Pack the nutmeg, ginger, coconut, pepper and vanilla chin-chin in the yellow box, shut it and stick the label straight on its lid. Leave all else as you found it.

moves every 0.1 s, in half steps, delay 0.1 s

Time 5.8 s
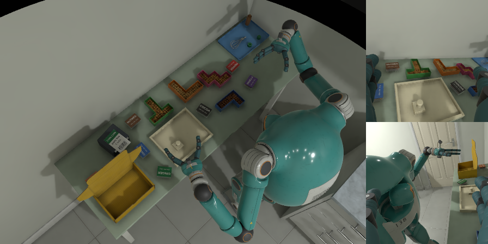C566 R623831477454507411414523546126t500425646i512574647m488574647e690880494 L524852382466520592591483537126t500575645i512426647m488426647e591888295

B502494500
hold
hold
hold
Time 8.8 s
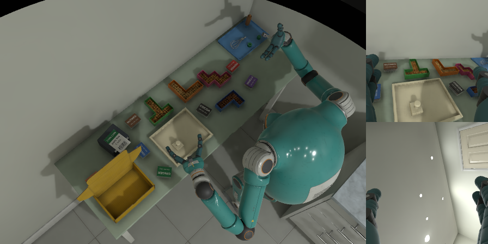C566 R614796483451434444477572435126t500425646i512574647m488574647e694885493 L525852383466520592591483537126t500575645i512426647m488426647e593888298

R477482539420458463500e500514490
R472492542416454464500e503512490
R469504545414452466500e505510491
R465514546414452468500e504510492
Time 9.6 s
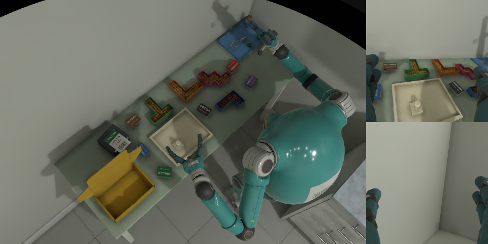C566 R599800502431427500551451429126t500425646i512574647m488574647e696890490 L525852383466520592591483537126t500575645i512426647m488426647e593888298

R457570526406458475500e508508494
R460582524403464474500e512502499
R465590523403470474500e514498502
R469598519405478473500e514494504
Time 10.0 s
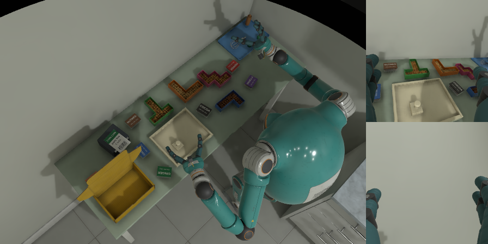C566 R590817508415452522549413497126t500425646i512574647m488574647e697891488 L525853383466520592591483537126t500575645i512426647m488426647e593888298

R475608517408486471500e515490509
R487614516412492470500e517488512
R499614511417500469500e518486514
R512612506421508468500e518482514
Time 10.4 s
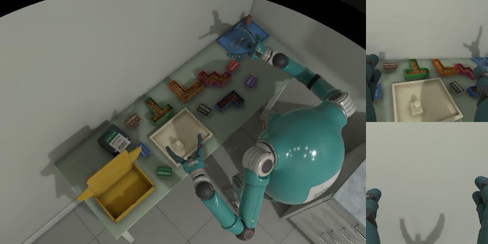C566 R585842512406493534527425560126t500425646i512574647m488574647e701890490 L525853383466520592591483537126t500575645i512426647m488426647e593888298

R523608500427512469500e518482514
R530604496432518469500e517482512
R538598493437522468500e514482512
R547588491444524471500e513484510
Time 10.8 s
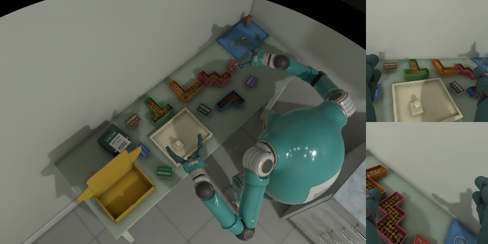C566 R591867512414534537523461589126t500425646i512574647m488574647e705887492 L525852383466520592591483537126t500575645i512426647m488426647e593888298

R550584489449524471500e513486510
R553572486456526471500e510486510
R554560488463528473500e509486508
R554556488467526475500e511488507
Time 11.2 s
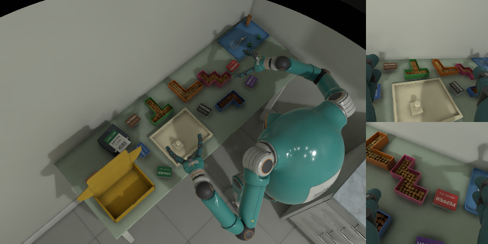C566 R603885509432564534535488593126t500425646i512574647m488574647e708884494 L525852383466520592591483537126t500575645i512426647m488426647e593888298

R553548489471524477500e509490505
R548538490478522479500e507490505
R543530489482520481500e505490506
R538526490485518484500e504492505
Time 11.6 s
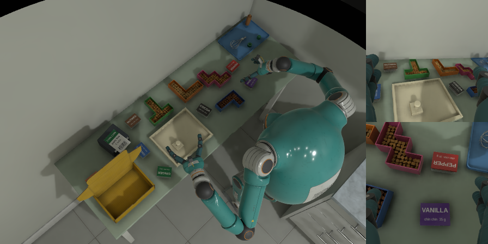C566 R615895507450581531551499586126t500425646i512574647m488574647e711882495 L525852383466520592591483537126t500575645i512426647m488426647e593888298

R533520494489516486500e502494503
R526514495491512489500e501496502
R518508496494508492500e500496503
R509504498496504495500
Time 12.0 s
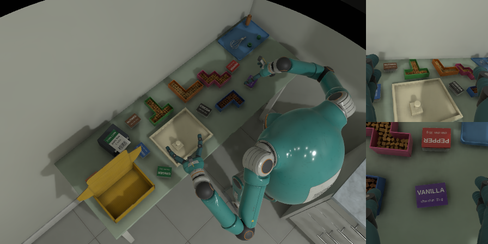C566 R622899505461587529560500580126t500425646i512574647m488574647e712880496 L525852383466520592591483537126t500575645i512426647m488426647e593888298

R503502500
hold
R500500500
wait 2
L498498501502500499500
L498494504506500495500
L497488510513502490500
